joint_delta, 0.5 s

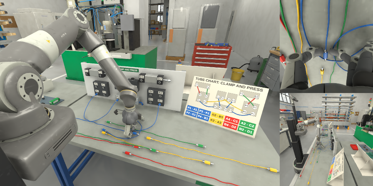R joints -10 66 -37 118 -80 -39 101, 459 -185 789, 4 -1 -100, 99 -14 4, 14, tips 0 -20 158, 30 122 160, 0 18 160, -30 124 157. Torso joints 875. Base. Camera -166 -378 1392, 87 19 -45, 21 -98 -2

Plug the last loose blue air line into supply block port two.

R501501501499502501498490t500505500i500503497m500495500r500501500 B500500500
